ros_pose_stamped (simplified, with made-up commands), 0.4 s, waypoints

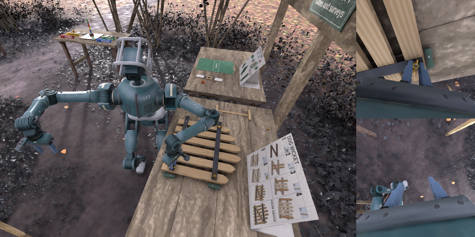R 426 -448 141, 0 0 -100, -1 -100 0, 64. L 465 225 56, 0 0 -100, 74 -68 0, 16. Base. Camera 1003 230 922, -73 3 -68, 2 100 2
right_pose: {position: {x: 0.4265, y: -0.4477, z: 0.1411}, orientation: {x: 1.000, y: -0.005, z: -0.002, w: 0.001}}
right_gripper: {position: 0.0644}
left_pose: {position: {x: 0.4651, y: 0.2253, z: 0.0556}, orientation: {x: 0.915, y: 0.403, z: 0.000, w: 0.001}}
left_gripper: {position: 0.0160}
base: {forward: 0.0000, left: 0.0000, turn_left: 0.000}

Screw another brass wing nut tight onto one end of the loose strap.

left_pose: {position: {x: 0.4649, y: 0.2253, z: 0.0556}, orientation: {x: 0.969, y: 0.246, z: 0.000, w: 0.001}}
left_gripper: {position: 0.0004}
